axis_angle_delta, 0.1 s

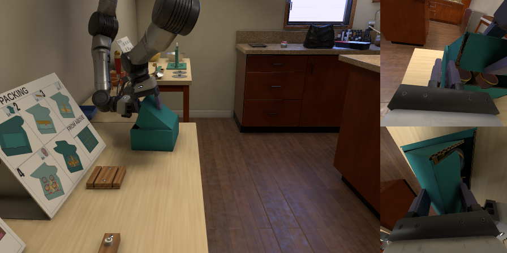R -73 -152 929, 21 -17 -96, -74 61 -27, 64. L -38 -53 898, 75 -64 -13, -65 -76 0, 13. Base. Camera -575 -1112 1256, 54 77 -35, 82 -58 1

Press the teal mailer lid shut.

right position: -0.8 0.7 -1.3; rotation: -0.63 -0.78 0.00 8.1; gripper: 6.3
left position: 0.0 0.1 -0.2; rotation: 0.95 0.30 -0.03 0.5; gripper: 1.3
base: 0.0 0.0 0.0
